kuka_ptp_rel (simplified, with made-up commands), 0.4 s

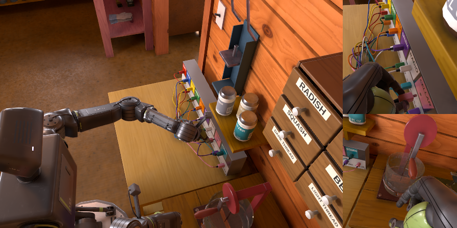R joints 116 64 -87 130 -97 74 -96, 417 -165 252, 5 37 -93, 99 -12 0, 12, tips 15 28 125, 15 65 125, 6 44 74, -10 41 66, -22 39 59. L joints 76 22 -66 77 36 -104 156, 653 179 118, 62 -20 -76, 12 -93 34, 2, tips 15 -35 124, 16 -58 125, 7 -45 62, -10 -43 56, -22 -42 51. Torso joints 282. Base. Camera 372 -440 1125, 12 61 -78, 98 -17 1

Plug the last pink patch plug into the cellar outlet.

R: GRIP(11.9)
L: PTP_REL {A1 -0.87, A2 -0.03, A3 -0.94, A4 -0.69, A5 -0.24, A6 1.51, A7 0.90}
L: GRIP(0.0)
